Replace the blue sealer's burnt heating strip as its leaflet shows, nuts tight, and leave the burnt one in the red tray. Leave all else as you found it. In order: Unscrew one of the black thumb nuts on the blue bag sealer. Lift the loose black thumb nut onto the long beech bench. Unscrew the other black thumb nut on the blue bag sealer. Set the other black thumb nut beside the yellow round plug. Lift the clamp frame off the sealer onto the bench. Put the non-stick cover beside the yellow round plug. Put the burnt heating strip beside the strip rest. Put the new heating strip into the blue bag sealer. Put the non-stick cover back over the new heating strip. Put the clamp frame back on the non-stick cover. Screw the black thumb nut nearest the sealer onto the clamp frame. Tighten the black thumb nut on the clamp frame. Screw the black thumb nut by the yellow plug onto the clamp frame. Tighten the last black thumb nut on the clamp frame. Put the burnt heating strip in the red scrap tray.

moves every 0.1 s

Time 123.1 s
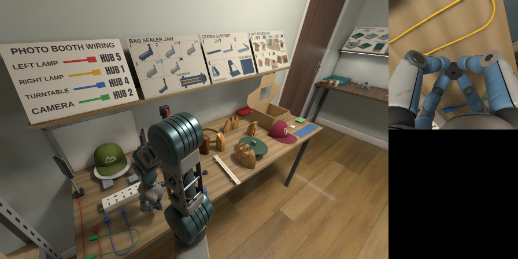C533 R455679362500600506439505421021t500480657i521500657m500521657r479500657e489558327 E448533

R498518491499505501500e491504511
R499515497500503501500e490504510
R499512499e492504509
R500507500e496503506
hold
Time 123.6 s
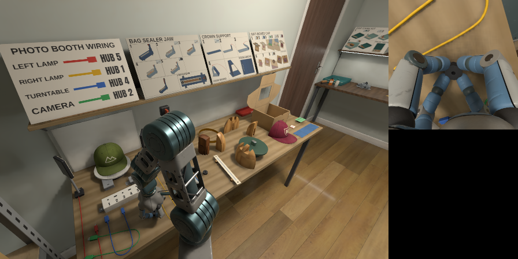C533 R454687359499600506435504424021t500480657i521500657m500521657r479500657e485560332 E448533

hold
Rt500510496i484501492m499483492r517501492
Rt500504499i494500498m500494498r506500498
Rt500499500i501500500m500501500r499500500
R500500500t500497500i503500500m500503500r497500500
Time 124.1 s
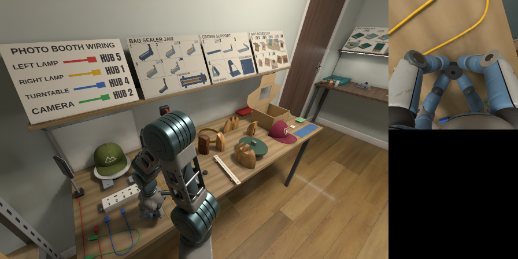C533 R454686359499600506435504424025t500478658i523500657m500522657r477500658e485560332 E448533

Rt500495499i505500499m500505499r495500499
Rt500482499i518500499m500518499r483500499
Rt500473500i528500500m500530500r474500500
Rt500478500i522500500m500524500r478500500
Rt500489500i512500500m500519500r487500500
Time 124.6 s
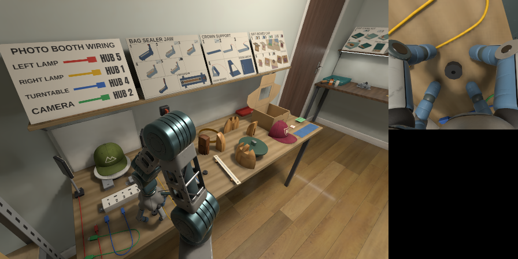C533 R454686359499600506435504424077t500452657i547500657m500547657r453500657e486560332 E448533

Ri505500501m500512500
Rm500505500
R500500500i503500501
R500499500i504500501m500497500e505502500
R500493500m500495501e511501498
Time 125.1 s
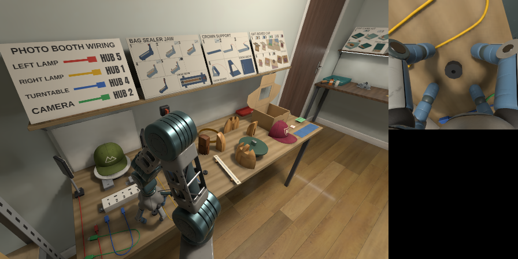C533 R454686359500600506435504424083t500451657i550500658m500553657r451500657e486560332 E448533

R501487501500501500500e516498495
R503481504499507500500i499500500e520497494
R507479509498513500500e523498495
R515479519498518501500e525499499
R523481528498521501500e523500502
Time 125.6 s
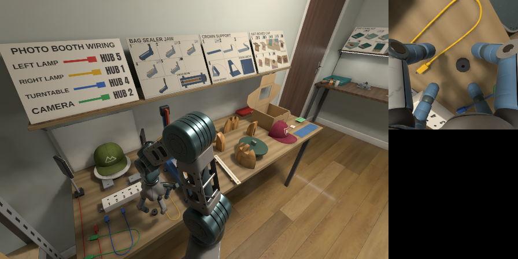C533 R459676365500600504421503439080t500451657i550500658m500550658r451500657e497559330 E448533

R529482535498522501500
R531483538499522500500
R533483539499522500500
R533484539499522500500
R532485539499522500500
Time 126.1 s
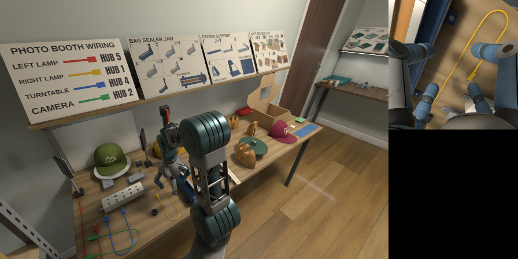C533 R475666385500600502403500476080t500451657i550500658m500550658r451500657e506560333 E448533

R530487538500521500500
R528489534500520500500
R525492529500519500500
R519500522499519500500
R512508515499518500500
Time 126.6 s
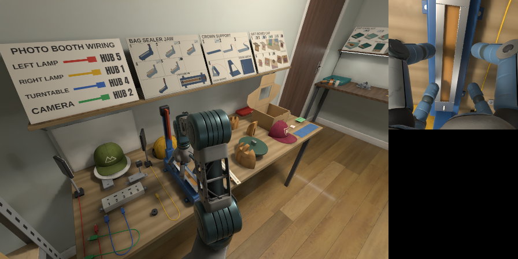C533 R488663400500600500401500512079t500451657i550500658m500550658r451500657e508562340 E448533

R506514508500511500500
R501515502
R500510499
hold
R500501500
R500500500
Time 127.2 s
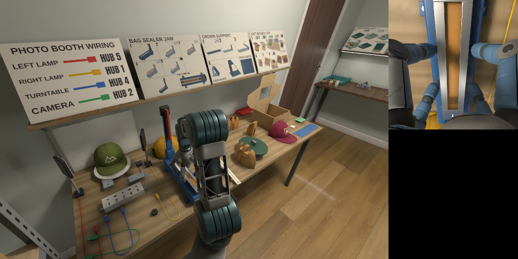C533 R489668401500600500402500518079t500451657i550500658m500550658r451500657e508563344 E448533

hold
Rt500504500i494500499m500494499r505500500
hold
Rt500504500i495500500m500495500
Rt500504500i496500500m500496500r505500500
Rt500504500i496500500m500496500r505500500
Rt500504500i495500500m500495500r505500500
Rt500501500i499500500m500499500r501500500
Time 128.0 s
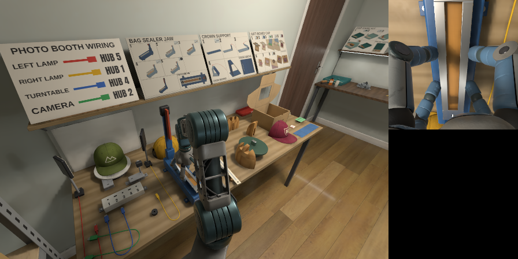C533 R489668401500600500402500518064t500458657i542500657m500541657r458500657e508563344 E448533

Rt500504499i493500498m500493498r507500498
Rt500508498i487500496m500487496r513500496
Rt500510497i484500495m500484495r516500495
R500499500i485500496m500485496
R500496500
R500494500
R500492500
R500490500
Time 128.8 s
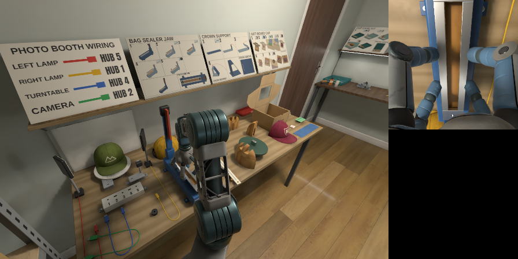C533 R489666401500600500402500518062t500459657i541500657m500541657r459500657e508563343 E448533

R500489500
R500491500
R500495500
hold
hold
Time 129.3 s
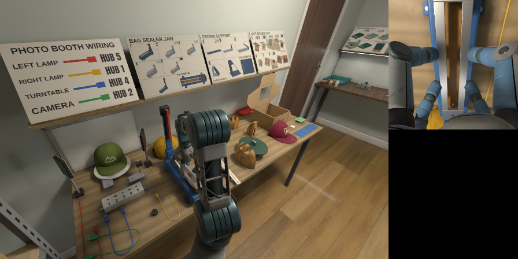C533 R489663401500600500402500518062t500459657i541500657m500541657r459500657e508562342 E448533

R507497505500499500500
R515495510500498500500
R526503516
R532514521501500500500
R535522524501501500500e516513522
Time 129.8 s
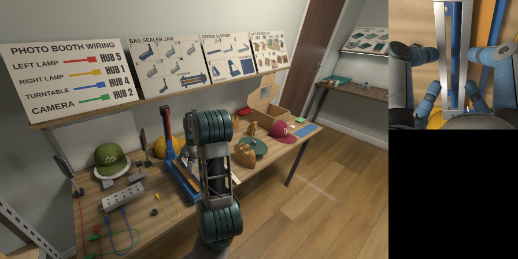C533 R499665408500600500401500517062t500459657i541500657m500541657r459500657e512564346 E448533

R535524523501502500500
R532523521
R526521519
R520520515
R515519510500500500500
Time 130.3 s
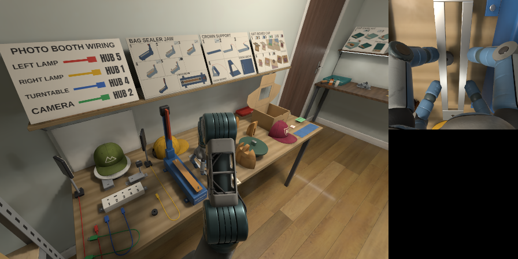C533 R514677418500600500402500518062t500459657i541500657m500541657r459500657e518572358 E448533

R507517505
R502515502
R500512500
R500510500
R500506500
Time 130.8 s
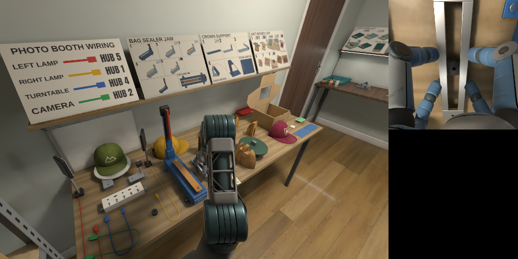C533 R516685420500600500402500518062t500459657i541500657m500541657r459500657e519576362 E448533

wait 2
Rt500506498i489500497m500489497r511500497
Rt500502499i496500499m500496499r504500499
Rt500499500i501500500m500501500r499500500
Rt500497500i503500500m500503500r497500500
Rt500495500i505500500m500505500r495500500
Rt500496500
Rt500498500
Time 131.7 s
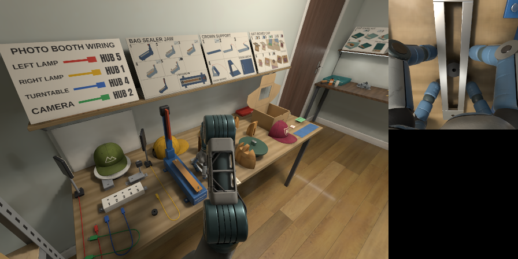C533 R516685420500600500402500518073t500454656i546500657m500546657r453500657e519576362 E448533

Rt500499500i502500500m500502500
Rt500499500m500502500r499500500
Rt500498501i502500501
R499498500
R499492500
R499486499
R497481497r499500501
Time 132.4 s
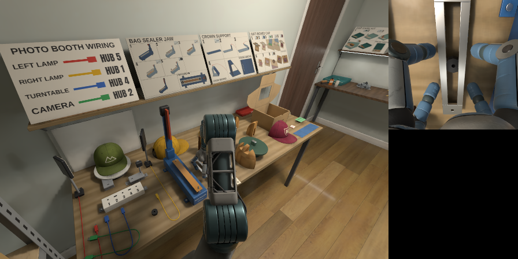C533 R516681420500600500402500518077t500451657i549500658m500548657r452500657e519575361 E448533

R492479494
R481478488
R471478480
R464478476
R462479474
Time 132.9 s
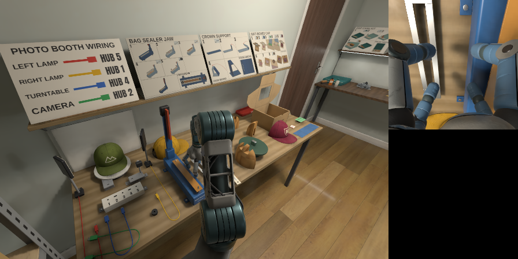C533 R503669411500600501402500518077t500451657i549500658m500548657r451500658e514567351 E448533

R465482476
R467486477m500502501
R464495477i510500501m500508502
R461501477497496501500i517500502m500514503
R497498498500500500500t500503500m500516504r503500500 B500500500
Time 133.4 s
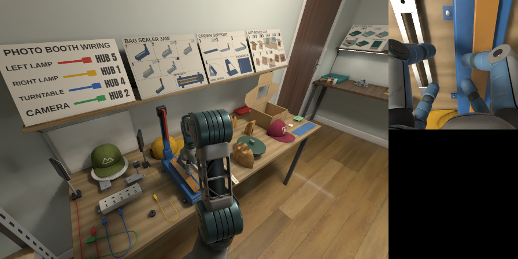C534 R495666404502600503403501522061t500451657i529500654m500532654r451500658e507563341 E448533

Ri526500504m500521505
R497498498i527500504m500523504
Ri526500503m500519502
Ri527500502m500520502
R493500495i528500502m500519502
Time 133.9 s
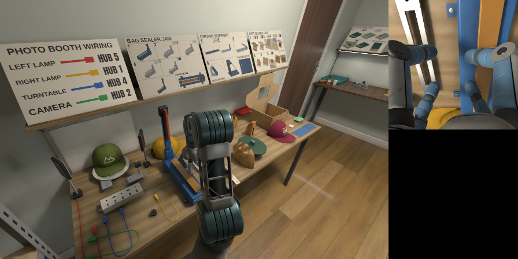C534 R499665407502600505403501524069t500454657i537500656m500542657r454500658e511563343 E448533

R495500496i530500502m500519502
Ri531500502m500519502
R495500495i531500501m500518501
R495501496i531500501
R495501496i531500500m500516501
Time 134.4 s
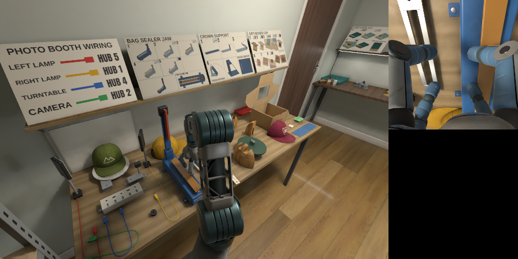C534 R500665408502600505403501524075t500454657i543500657m500548658r454500658e511563344 E448533

R495501496i530500500
R496501496i530500500m500513501
R496501496m500511501
R496501496t500502500i520500501m500507500r503500500
R496501496498498500500t500503500i503500501m500497499
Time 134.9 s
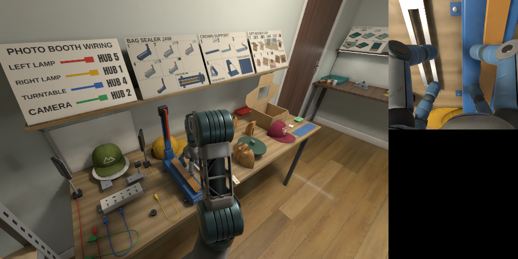C534 R500665408502600504403501523078t500455657i547500657m500552658r455500658e511563344 E448533

R497502497i498500501m500494499
R499504499497497501500i497500500
R502505502497497501500m500495500
R505504504497497501500m500496500
R507502505497496501500m500497500
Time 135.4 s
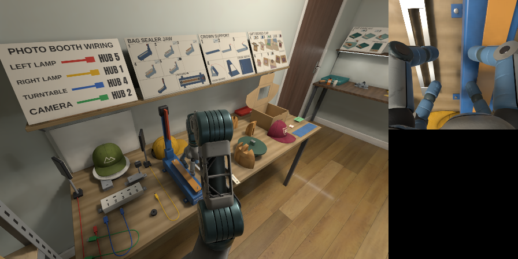C533 R501667409501600500402501518067t500457657i543500657m500544657r457500658e512565347 E448533

R506501504498497501500
R503500503499499501500
hold
hold
R500500500
R499497499
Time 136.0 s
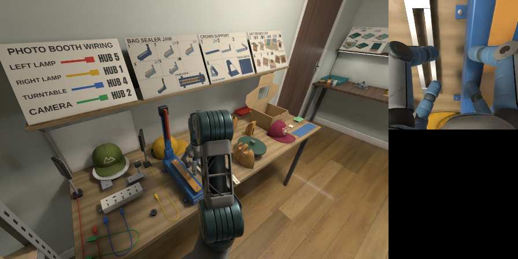C533 R502667410500600498401500517067t500457657i543500657m500543657r457500658e513566349 E448533

R499488497
R498480492
R495479481501501500500
R492481471
R491482466
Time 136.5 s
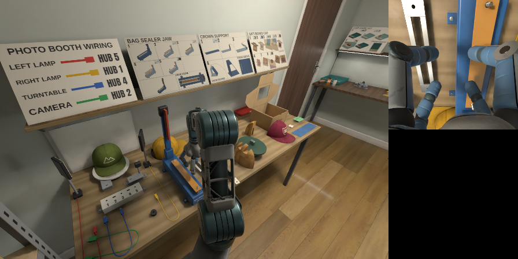C533 R500658403500600500402500518067t500457657i543500657m500543657r457500658e514561339 E448533

R491484467500501500500
R492487470
R493489476500500500500
R496494487
hold
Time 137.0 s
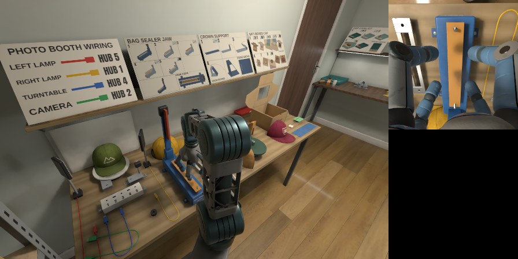C533 R497652389500600501402500518067t500457657i543500657m500543657r457500658e516558325 E448533

hold
hold
R493508510
R485517520
R481522525
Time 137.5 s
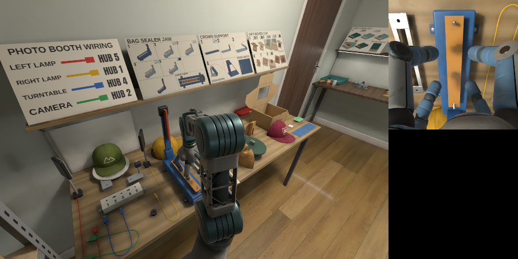C533 R494655393500600500402500518067t500457657i543500657m500543657r457500658e513559331 E448533

R483522524500500500500
R488522517500500500500
R492522510
R497520504
R500517501
